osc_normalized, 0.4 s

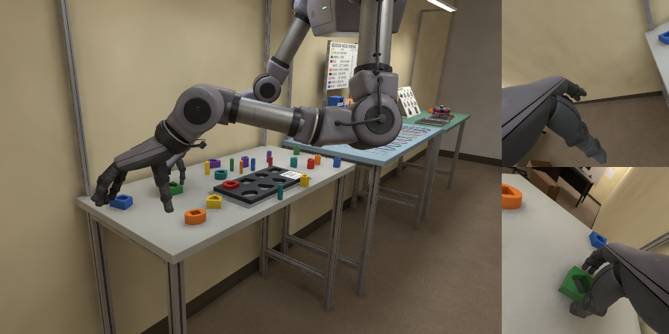R 524 -242 883, 1 0 -100, 75 66 0, 65, tips 15 7 125, 24 87 126, 5 87 126, -11 40 66, -27 37 59. L 493 357 1074, 12 3 -99, -98 18 -11, 96, tips 15 12 123, 26 -105 124, 5 -106 125, -16 -106 122, -40 -102 103. Base. Camera 329 972 1340, -7 -95 -31, -100 7 2

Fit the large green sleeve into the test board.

[0.000, 0.000, 0.000, 0.000, 0.000, 0.000, -0.16, -0.001, 0.027, 0.000, -0.001, -0.024, 0.000, 0.000, -0.038, 0.000, 0.000, 0.000, 0.000, 0.000, 0.000, 0.000, 0.000, 0.000, 0.000, 0.000, 0.000, 0.000, -1.00, 0.000, 0.000, 0.000, 0.000, 0.000, 0.000, 0.000, 0.000, 0.000, 0.000, 0.000, 0.000, 0.000, 0.000, 0.000, 0.000, 0.000, 0.000]
